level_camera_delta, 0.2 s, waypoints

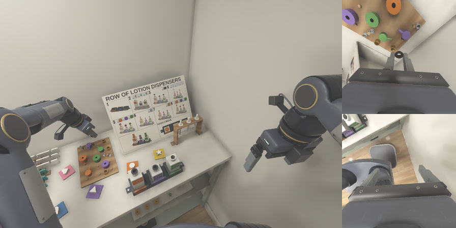R 261 385 214, 0 100 0, 99 0 17, 110. L -386 610 494, 13 97 23, -87 0 50, 23. Base. Camera 697, 0 69 72, 100 0 0

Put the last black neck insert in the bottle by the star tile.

R500500500500500500500 L516450495500507500490 B500500500
